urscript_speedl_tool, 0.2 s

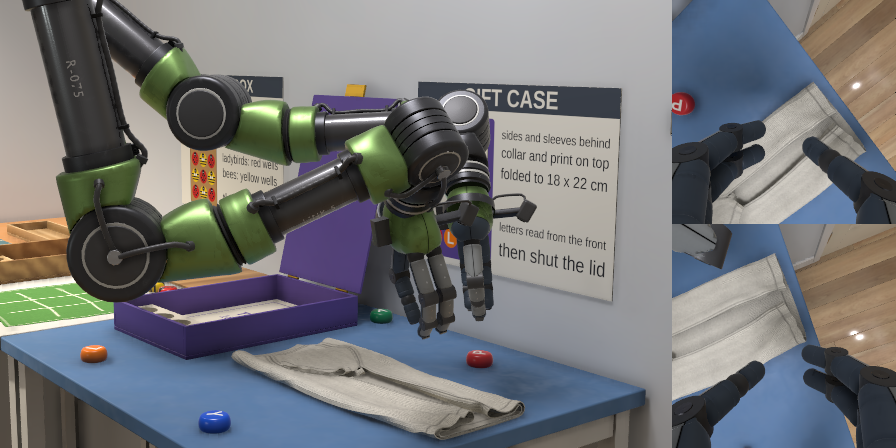R 105 309 1236, 16 98 11, 38 5 -92, 32, tips 0 -25 145, 12 24 147, -12 24 146. L 186 317 1349, 12 99 1, -13 3 -99, 32, tips 0 25 146, 12 -24 147, -12 -24 147. Base. Camera 454, 0 16 99, 100 0 0

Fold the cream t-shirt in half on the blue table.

speedl(in_tool([0.000, 0.000, 0.000, 0.00, 0.00, 0.00]), a=5) # right
rq_move(190) # right
set_thumb([0.000, 0.000, 0.000]) # right
set_index([0.000, 0.000, 0.000]) # right
set_middle([0.000, 0.000, 0.000]) # right
speedl(in_tool([0.031, 0.020, -0.006, -0.02, -0.25, -0.69]), a=5) # left
rq_move(190) # left
set_thumb([0.000, 0.000, 0.000]) # left
set_index([0.000, 0.000, 0.000]) # left
set_middle([0.000, 0.000, 0.000]) # left
set_base([0.000, 0.000, 0.00])
